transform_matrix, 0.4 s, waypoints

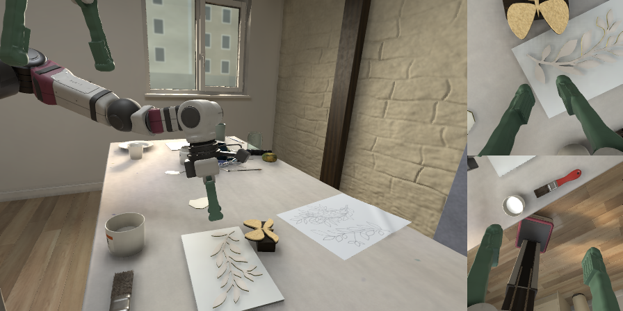R 527 2 366, 0 0 -100, 0 -100 0, 100. L 632 222 70, 22 -3 -98, 49 -86 14, 30. Camera 850 -233 346, -35 89 -28, 93 37 4
right matrix: 1.000 0.001 -0.001 0.527 0.001 -1.000 0.000 0.002 -0.001 0.000 -1.000 0.366; gripper: 0.100
left matrix: 0.843 0.492 0.219 0.632 0.510 -0.860 -0.031 0.222 0.173 0.137 -0.975 0.070; gripper: 0.030

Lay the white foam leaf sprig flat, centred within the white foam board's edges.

right matrix: 1.000 0.001 0.000 0.527 0.001 -1.000 0.000 0.002 0.000 0.000 -1.000 0.366
left matrix: 0.843 0.491 0.220 0.629 0.510 -0.860 -0.033 0.223 0.173 0.140 -0.975 0.102; gripper: 0.087
